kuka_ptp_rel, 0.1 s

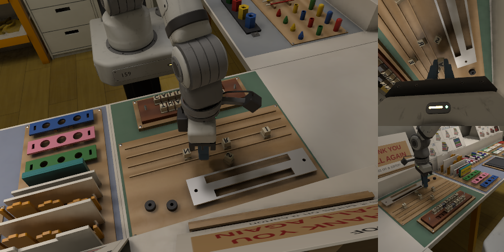R joints -9 30 106 0 44 -64, 571 85 853, 0 0 -100, 96 -30 0, 14. Torso joints 415. Camera 922 -12 1349, -64 13 -75, 27 96 -6

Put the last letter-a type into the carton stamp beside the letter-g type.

PTP_REL {A1 -0.50, A2 -1.27, A3 1.03, A4 -0.03, A5 0.25, A6 5.78}
GRIP(0.0)
